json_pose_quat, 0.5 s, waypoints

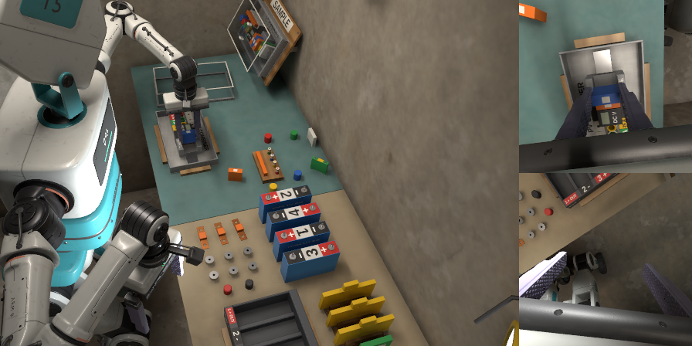R 289 -330 268, 0 0 -100, -42 -91 0, 128. L 301 330 90, 0 0 -100, -96 -26 0, 43. Base. Camera 421 -806 1187, 7 66 -75, 100 -4 6
{"right": {"position": [0.289, -0.330, 0.268], "rotation": [0.001, 0.976, -0.216, 0.000], "gripper": 0.128}, "left": {"position": [0.301, 0.330, 0.090], "rotation": [0.000, -0.795, 0.607, -0.002], "gripper": 0.043}, "base": [0.000, 0.000, 0.000]}

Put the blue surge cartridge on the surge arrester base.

{"left": {"position": [0.299, 0.335, 0.081], "rotation": [0.000, -0.795, 0.606, -0.002], "gripper": 0.033}}
